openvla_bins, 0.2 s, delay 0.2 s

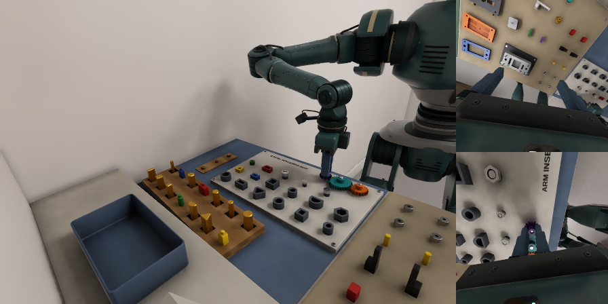R 270 49 696, 8 89 45, 54 -42 73, 15. L 427 -6 272, 8 89 44, -83 -19 53, 110. Base. Camera 420, -8 -89 -44

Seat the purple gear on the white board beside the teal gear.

128 131 129 128 128 128 18 128 128 128 128 128 128 255 128 128 128
